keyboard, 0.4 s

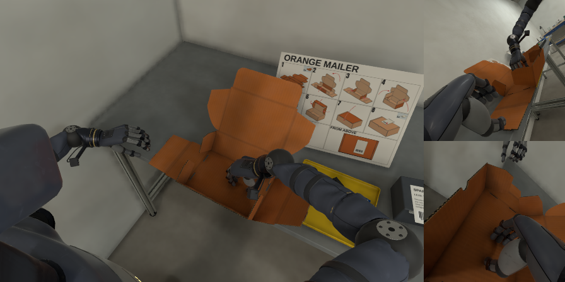R 36 798 457, 1 100 1, -82 0 58, 35, tips 13 22 124, 21 72 125, 4 73 125, -13 74 122, -28 76 110. L -291 743 573, 68 73 -1, -73 68 0, 40, tips 15 -20 124, 21 -74 126, 4 -74 125, -13 -75 122, -27 -77 109. Base. Camera 1675, -6 78 63, 100 7 0

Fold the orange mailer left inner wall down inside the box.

R> z2 L> a1 s1 e1
